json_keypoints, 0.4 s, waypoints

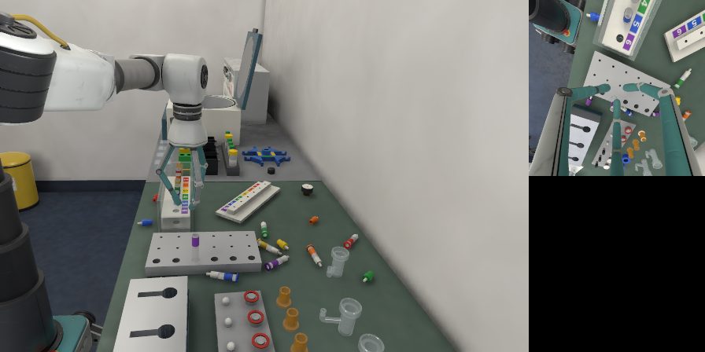R 496 -82 145, -1 0 -100, 100 -6 0, 29, tips 0 -21 199, 18 10 199, -18 10 199. Base. Camera 569 -812 541, 13 91 -40, 99 -11 8
{"arm": {"points": [497.1, -81.9, 264.5, 472.2, -80.7, 144.7, 520.8, -83.4, 144.4], "thumb": [0.0, -21.1, 199.3], "index": [17.7, 10.2, 199.2], "middle": [-17.9, 10.3, 199.3]}, "base": [0.0, 0.0, 0.000]}

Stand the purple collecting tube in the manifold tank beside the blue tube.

{"arm": {"points": [516.2, -147.4, 254.8, 491.6, -146.9, 134.8, 540.8, -147.1, 134.8], "thumb": [0.0, -21.5, 199.3], "index": [17.4, 10.2, 199.2], "middle": [-18.9, 10.4, 199.3]}, "base": [0.0, 0.1, 0.000]}
